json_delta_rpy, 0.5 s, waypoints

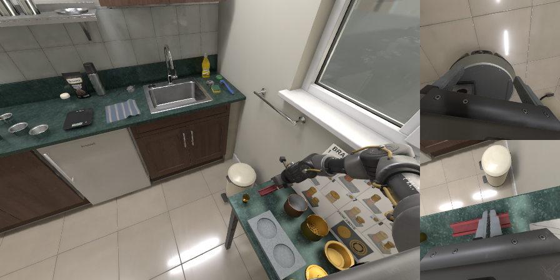R 548 -466 827, 37 7 -93, 18 -98 0, 4. L 15 311 522, 11 -2 -99, 97 -21 11, 110. Base. Camera 130 -18 1622, 71 -16 -69, -22 -98 0

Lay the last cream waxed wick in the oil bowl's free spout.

{"right": {"position": {"x": -20.5, "y": -10.5, "z": 77.0}, "rotation": {"roll": -0.2, "pitch": -0.4, "yaw": -8.8}, "grip": 0.00}, "left": {"position": {"x": 0.1, "y": 0.0, "z": 0.1}}}
